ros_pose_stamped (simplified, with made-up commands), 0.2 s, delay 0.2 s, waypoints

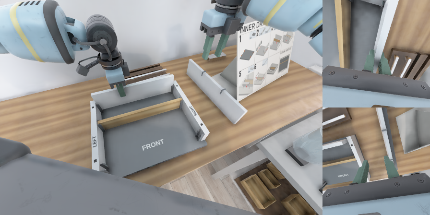R 631 -63 213, 0 0 -100, 54 -84 0, 40. L 501 240 92, 0 0 -100, 85 53 0, 12. Base. Head 13 53. Camera 202 16 439, 59 13 -80, 22 -98 0
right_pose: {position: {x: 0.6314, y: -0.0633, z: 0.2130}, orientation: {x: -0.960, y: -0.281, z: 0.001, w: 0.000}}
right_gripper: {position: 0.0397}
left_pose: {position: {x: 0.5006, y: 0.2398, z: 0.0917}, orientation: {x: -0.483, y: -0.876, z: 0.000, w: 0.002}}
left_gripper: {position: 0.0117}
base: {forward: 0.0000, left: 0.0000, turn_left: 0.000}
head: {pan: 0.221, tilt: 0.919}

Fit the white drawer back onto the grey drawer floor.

right_pose: {position: {x: 0.6311, y: -0.0633, z: 0.2134}, orientation: {x: -0.960, y: -0.281, z: -0.004, w: 0.004}}
left_pose: {position: {x: 0.5008, y: 0.2390, z: 0.0768}, orientation: {x: -0.479, y: -0.878, z: -0.004, w: -0.003}}
left_gripper: {position: 0.0000}
base: {forward: -0.0001, left: 0.0000, turn_left: 0.000}
head: {pan: 0.212, tilt: 0.918}
